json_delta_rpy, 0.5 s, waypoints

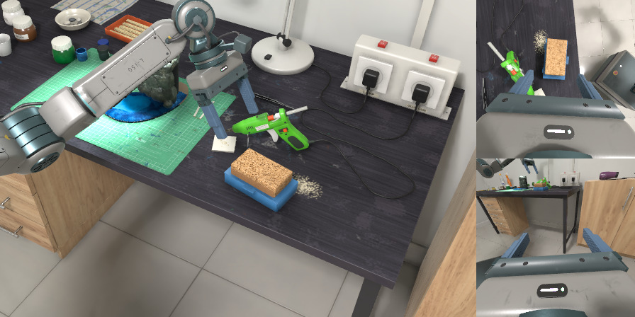R 559 -353 -14, 34 94 -10, 94 -34 3, 110. L 658 500 147, 28 -41 -87, -82 -57 1, 88. Camera 421 -238 807, 22 68 -70, 96 -30 2

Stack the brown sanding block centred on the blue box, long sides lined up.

{"done": true}
